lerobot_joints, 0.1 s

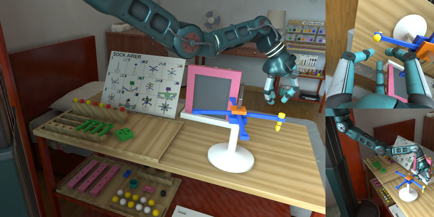R joints 3 52 49 -33 -68 -123, 714 -89 1025, 16 -2 -99, -58 80 -11, 31, tips 0 -23 152, 21 12 152, -20 12 152. Torso joints 771. Base. Camera 0 -605 1340, 43 80 -42, 89 -46 3
{"j1.pos": 2.8, "j2.pos": 52.5, "j3.pos": 49.4, "j4.pos": -33.1, "j5.pos": -68.1, "j6.pos": -123.5, "grip.pos": 21, "thumb_x.pos": 0.0, "thumb_y.pos": -23.4, "thumb_z.pos": 152.0, "index_x.pos": 20.6, "index_y.pos": 11.9, "index_z.pos": 151.8, "middle_x.pos": -20.4, "middle_y.pos": 11.8, "middle_z.pos": 152.2, "t1.pos": 770.8, "forward.pos": 0.0, "left.pos": 0.0, "turn_left.pos": 0.0}

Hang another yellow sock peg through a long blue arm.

{"j1.pos": -2.1, "j2.pos": 50.1, "j3.pos": 58.3, "j4.pos": -32.5, "j5.pos": -74.4, "j6.pos": -127.2, "grip.pos": 21, "thumb_x.pos": 0.0, "thumb_y.pos": -22.9, "thumb_z.pos": 152.0, "index_x.pos": 20.5, "index_y.pos": 11.9, "index_z.pos": 152.8, "middle_x.pos": -20.2, "middle_y.pos": 11.4, "middle_z.pos": 152.1, "t1.pos": 770.7, "forward.pos": 0.3, "left.pos": 0.0, "turn_left.pos": 0.0}
